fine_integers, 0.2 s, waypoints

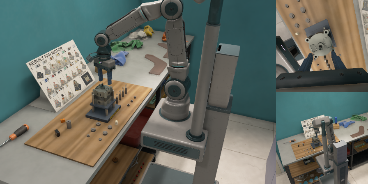R 423 73 193, -1 1 -100, 95 -32 -1, 54. Base. Camera -165 1176 827, 30 -82 -49, -93 -36 2
42273,7345,19309,-25484,-18225,28,5391,0,0,0

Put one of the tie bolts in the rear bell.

41696,6054,19309,-26903,-16066,18,4252,-4,0,-4
